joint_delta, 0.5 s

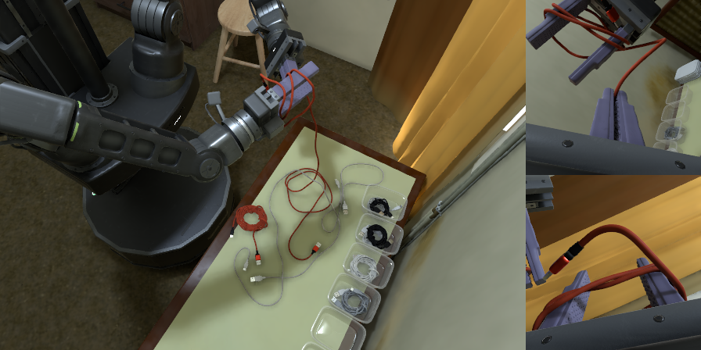R joints 1 24 16 118 108 56 -53, 530 121 508, 34 93 14, 11 -19 98, 59. L joints 100 17 77 139 88 52 -40, 496 145 425, 67 -74 -1, -33 -28 -90, 3. Torso joints 370. Camera 719 -361 1045, -25 41 -87, 86 52 0

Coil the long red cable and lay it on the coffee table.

R500500500501500500500501 L776509815492450485518497
